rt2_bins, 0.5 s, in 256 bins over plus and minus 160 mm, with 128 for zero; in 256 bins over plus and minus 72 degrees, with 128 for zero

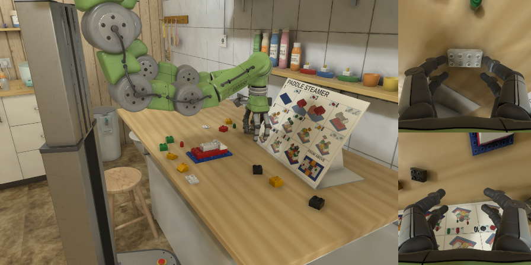R 544 8 955, 0 0 -100, -9 100 0, 71, tips 19 -43 147, 18 44 147, -18 43 147, -18 -43 147. L 609 246 886, -1 0 -100, 63 77 0, 66, tips 19 41 147, 18 -41 147, -18 -41 147, -18 41 147. Base. Camera 221 -983 1360, 10 93 -36, 99 -11 -2

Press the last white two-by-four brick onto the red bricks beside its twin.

0 128 128 128 128 128 128 112 128 128 128 128 128 128 128 128 128 128 128 128 128 128 126 128 128 128 132 128 128 128 128 129 128 128 134 128 128 122 128 128 128 128
